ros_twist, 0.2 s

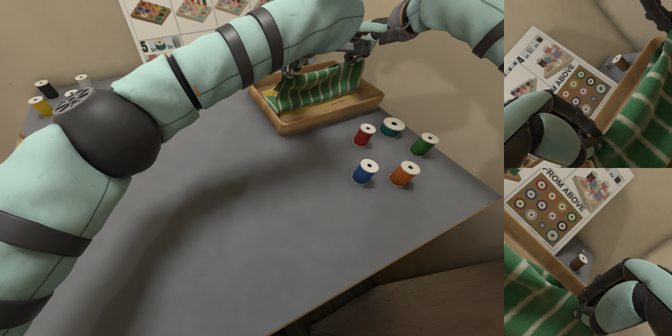R 801 -248 90, 21 6 -98, 93 30 22, 0, tips 14 37 102, 18 49 106, 4 48 105. L 738 -86 91, 23 3 -97, -96 -13 -23, 0, tips 13 -37 102, 18 -47 105, 3 -47 104. Base. Head 0 28. Camera 305 -1 314, 60 0 -80, 0 -100 0

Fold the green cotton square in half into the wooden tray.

right_twist: {linear: {x: -0.060, y: -0.021, z: -0.016}, angular: {x: 0.01, y: -0.01, z: 0.04}}
right_gripper: {position: 0.000}
right_thumb: {thumb_x: 0.000, thumb_y: 0.000, thumb_z: 0.000}
right_index: {index_x: 0.000, index_y: 0.000, index_z: 0.000}
right_middle: {middle_x: 0.000, middle_y: 0.000, middle_z: 0.000}
left_twist: {linear: {x: -0.068, y: -0.027, z: -0.003}, angular: {x: 0.00, y: 0.04, z: 0.03}}
left_gripper: {position: 0.000}
left_thumb: {thumb_x: 0.000, thumb_y: 0.000, thumb_z: 0.000}
left_index: {index_x: 0.000, index_y: 0.000, index_z: 0.000}
left_middle: {middle_x: 0.000, middle_y: 0.000, middle_z: 0.000}
cmd_vel: {linear: {x: 0.000, y: 0.000}, angular: {z: 0.00}}
head: {pan: 0.00, tilt: 0.00}
